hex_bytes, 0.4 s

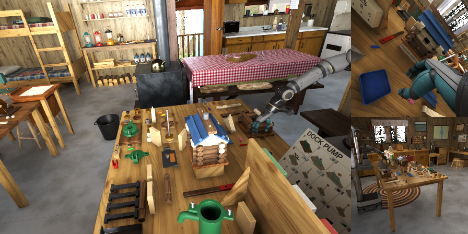R 408 585 836, 8 100 0, -99 8 -12, 38, tips 12 14 104, 18 64 106, 3 65 105. Base. Camera 1545, -3 49 87, 100 6 0

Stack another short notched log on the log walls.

C0395A78D83C7E27F0867800800800800800800800800800800800800
